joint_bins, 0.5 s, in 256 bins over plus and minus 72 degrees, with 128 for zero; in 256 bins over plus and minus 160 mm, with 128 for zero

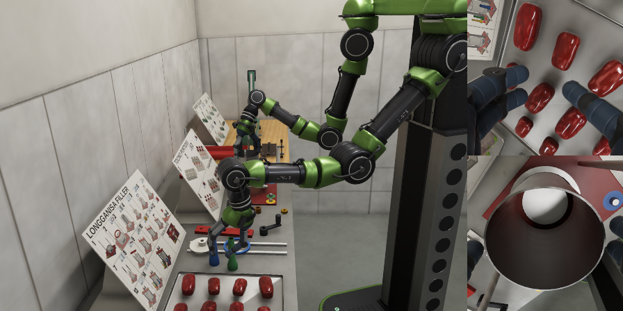R joints 29 7 115 34 -98 134, 487 -373 989, -1 1 -100, -87 -50 0, 111, tips 0 -65 145, 12 63 147, -12 63 147. L joints 0 37 62 0 -111 0, 726 221 937, 48 0 -88, -88 0 -48, 29, tips 0 24 146, 12 -22 147, -12 -22 147. Torso joints 687. Base. Camera 870 1117 1567, -20 -91 -36, -97 23 -5

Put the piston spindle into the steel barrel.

131 141 133 130 114 132 134 128 145 128 128 112 128 128 113 128 128 128 128 128 128 128 59 128 128 128 128 128 128 128 128 128 128 128 128 128
